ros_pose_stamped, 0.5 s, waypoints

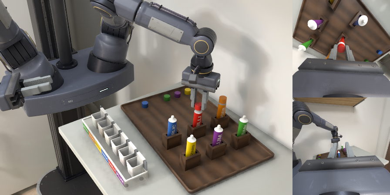R 418 -213 317, 42 90 15, 91 -42 0, 26. L 534 230 140, 0 0 -100, -89 -45 0, 25. Base. Camera 1215 -418 782, -70 45 -55, 55 83 -2
right_pose: {position: {x: 0.4177, y: -0.2134, z: 0.3174}, orientation: {x: -0.548, y: -0.350, z: -0.641, w: 0.408}}
right_gripper: {position: 0.0256}
left_pose: {position: {x: 0.5336, y: 0.2304, z: 0.1398}, orientation: {x: -0.852, y: 0.523, z: 0.000, w: 0.002}}
left_gripper: {position: 0.0246}
base: {forward: 0.0000, left: 0.0000, turn_left: 0.000}

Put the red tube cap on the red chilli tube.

right_pose: {position: {x: 0.4179, y: -0.2135, z: 0.3173}, orientation: {x: -0.549, y: -0.350, z: -0.640, w: 0.408}}
left_pose: {position: {x: 0.5320, y: 0.2307, z: 0.1370}, orientation: {x: -0.430, y: 0.903, z: 0.001, w: 0.002}}
left_gripper: {position: 0.0212}
base: {forward: 0.0000, left: 0.0002, turn_left: 0.000}
